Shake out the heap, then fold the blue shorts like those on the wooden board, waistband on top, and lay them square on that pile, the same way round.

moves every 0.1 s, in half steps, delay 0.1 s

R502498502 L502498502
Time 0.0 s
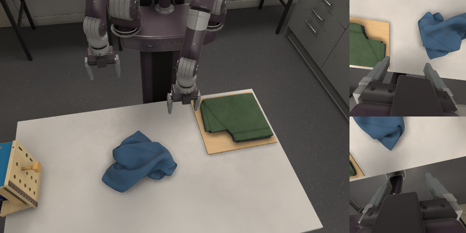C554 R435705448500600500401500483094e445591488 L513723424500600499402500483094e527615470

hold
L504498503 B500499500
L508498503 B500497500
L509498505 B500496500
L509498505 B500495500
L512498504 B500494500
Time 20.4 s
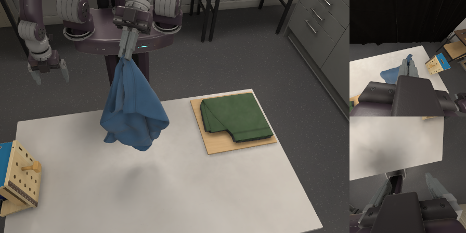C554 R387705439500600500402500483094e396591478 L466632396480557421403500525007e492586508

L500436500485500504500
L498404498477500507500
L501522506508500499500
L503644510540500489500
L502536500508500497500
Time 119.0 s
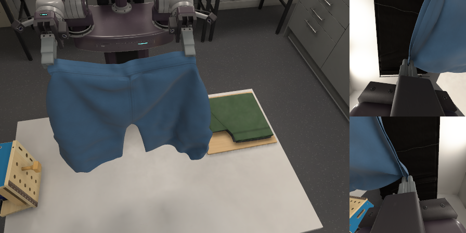C554 R423634374516530406505404471003e405585482 L511634390512529405496596529004e497586498

R491400547472500496500 L492404543474500496500
R493462535490500499500e498476516 L495466534492500499500e490480587
R504602470526500504500e507488447 L506602471526500504500e515528391
R503536480508500501500 L505534478506500501500
R493402535474500496500 L493404533476500497500
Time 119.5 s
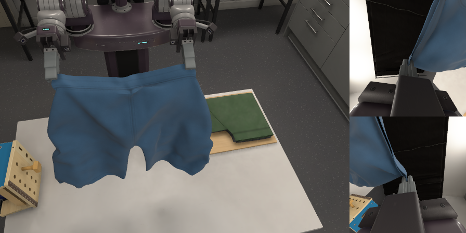C554 R424641371516535408506406466003e405585484 L512641387512534407496594534004e497584498

R498474514494500499500e498482516 L498474514494500499500e487478591
R509628453530500504500 L511630453530500504500
R509654447533500507500e520528384 L511656449534498505500e517528379
R501582494 L501584496
R494520531 L494520529
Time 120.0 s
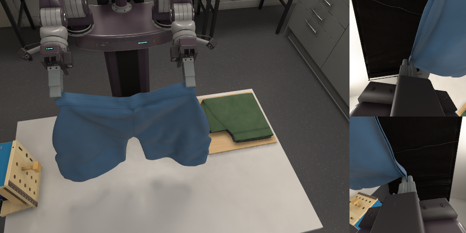C554 R425652367516541410507409460003e406586477 L513652383512541410494591540004e498586492

L495496534
hold
hold
hold
R501504492
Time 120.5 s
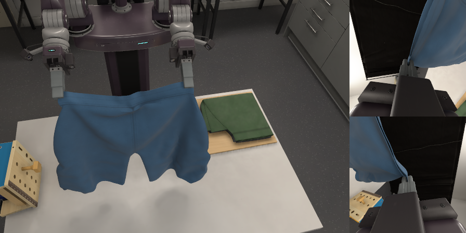C554 R424651371516540410507408460003e406586478 L512651387512540409494592540004e498586493

R500500498 L500498498
R500498502 L500496502
R500498502 L500498502
R500500500 L500500498
R500500498
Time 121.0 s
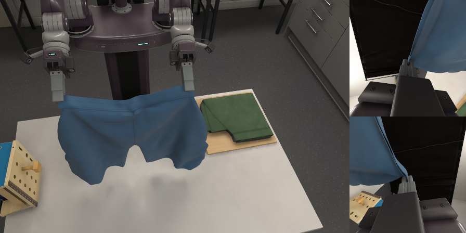C554 R424652370516540410507409460003e406586477 L512652386512541409494591540004e498587492

hold
hold
hold
hold
hold
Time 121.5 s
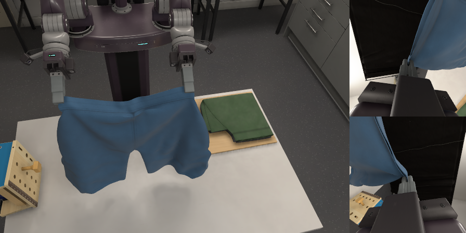C554 R424652369516540410507409460003e406586477 L512652385512541409494591540004e498587492

hold
hold
hold
hold
hold
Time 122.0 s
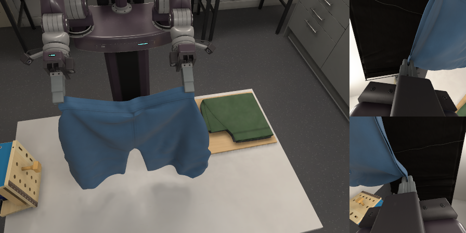C554 R424652369516541410507409460003e406586477 L512652385512541409494591540004e498587492

hold
hold
hold
hold
hold
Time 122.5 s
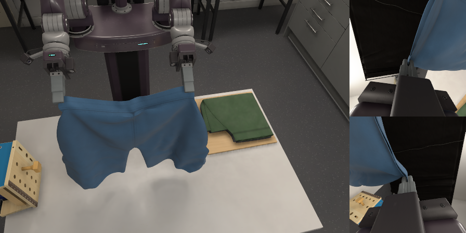C554 R424652369516541410507409460003e406586477 L512652385512541409494591540004e498587492

hold
hold
hold
hold
hold
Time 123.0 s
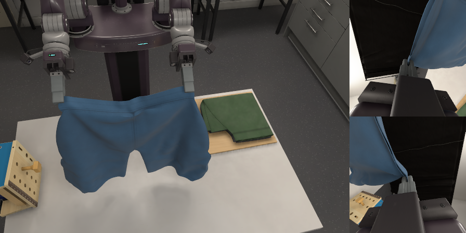C554 R424652369516541410507409460003e406586477 L512652385512541409494591540004e498587492

hold
hold
hold
hold
hold
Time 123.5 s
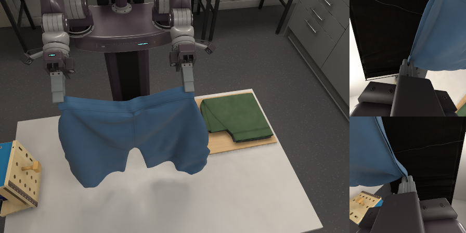C554 R424652369516541410507409460003e406586477 L512652385512541409494591540004e498587492

hold
hold
hold
hold
hold
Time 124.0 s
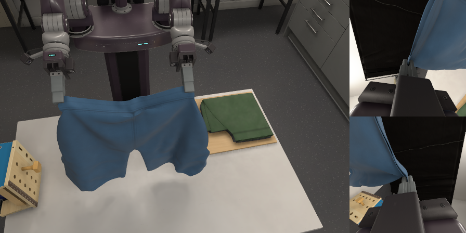C554 R424652369516541410507409460003e406586477 L512652385512541409494591540004e498587492

hold
hold
hold
hold
hold
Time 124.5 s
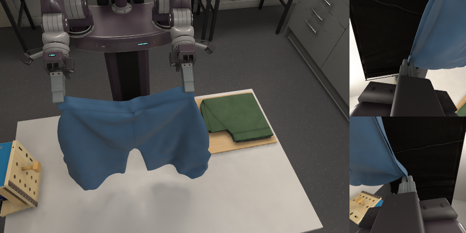C554 R424652369516541410507409460003e406586477 L512652385512541409494591540004e498587492

hold
hold
hold
hold
hold
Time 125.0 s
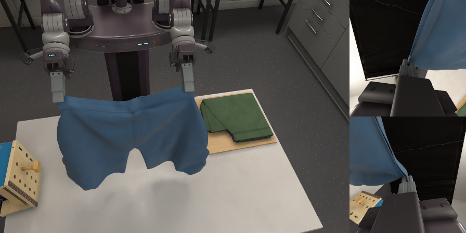C554 R424652369516541410507409460003e406586477 L512652385512541409494591540004e498587492

hold
hold
hold
hold
hold
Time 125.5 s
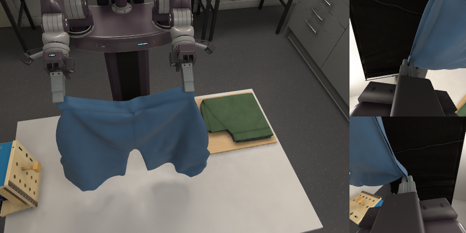C554 R424652369516541410507409460003e406586477 L512652385512541409494591540004e498587492

hold
hold
hold
hold
hold
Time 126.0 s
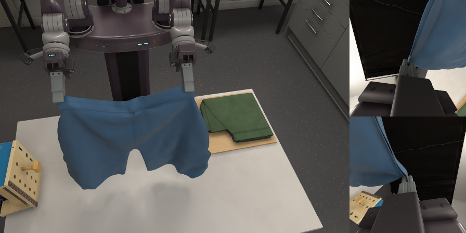C554 R424652369516541410507409460003e406586477 L512652385512541409494591540004e498587492

hold
hold
hold
R497498510 L498498512
R487498551504502501500 L487498551504502503500
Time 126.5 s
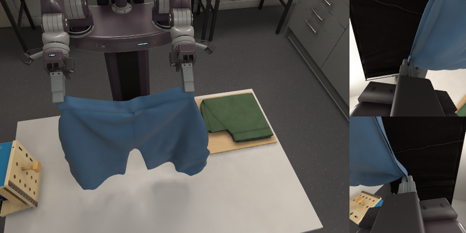C554 R424652369516541410507409460003e406586477 L512652385512541409494591540004e498587492

R474498597508502503500 L473496595507504507500
R465496636508502503500 L463494636507504507500
R461498648508502503500 L461496648507504505500
R469500605506504503500 L469500605506504503500
R485500524500504502500 L485500524502504502500
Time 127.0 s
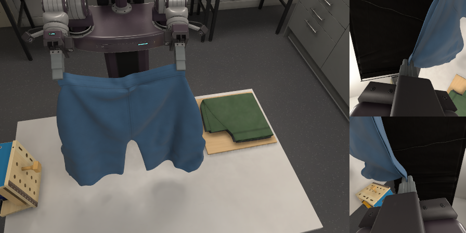C554 R416652400513546412508411455003e402582504 L504652416507545411492589545004e495582519

R514488375484500498500 L514492375484500498500
R542480245467498493500 L544486246467498493500
R552498204461498490500 L556502205461496490500
R548510226459500492500 L552514229459496490500
R530530329472500496500 L534534333473496494500
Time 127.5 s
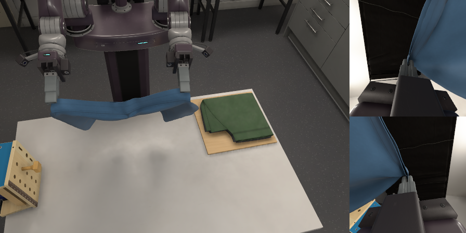C554 R425652343515522404504403478003e408596457 L513652359510522403496597522004e500598472

R512562445492500499500 L513566449492498499500
R494636546520500503500 L494636546520500505500
R484728597545500508500 L484730599545500508500
R479784620557500510500 L479784624557498510500
R475796638557500510500e505598434 L474796642557498510500e500554470
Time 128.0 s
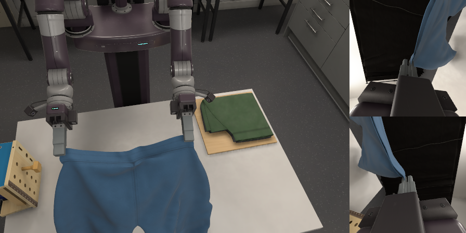C554 R424698352513545412508411456003e410614441 L512698368509545411492589544004e502616457

R471774664557500510500e504560460 L471774666557500510500e502604446
R469730681555500510500e502604460 L468732683553500509500
R469684681547500509500e498596467 L468682685549500509500
R471638666541500508500 L470634668541500508500
R477592632532500504500 L475592634531500506500
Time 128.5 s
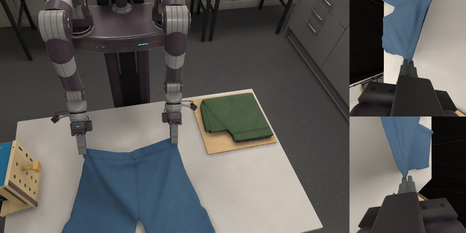C554 R415757396508581442515441420003e410640430 L504757412504581441485559579004e501641447

R484564601524500503500 L482564600524500503500
R489538563516500502500 L489538563516500502500
R494514525508500501500 L496514528508500501500
R499502508
hold
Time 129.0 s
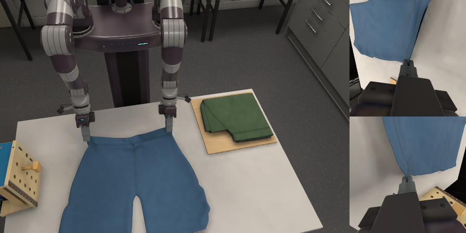C554 R413766411507588452515452414003e410646430 L501766427503587451484548586004e500648447

hold
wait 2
L499496506
L499494508
L499494508
hold
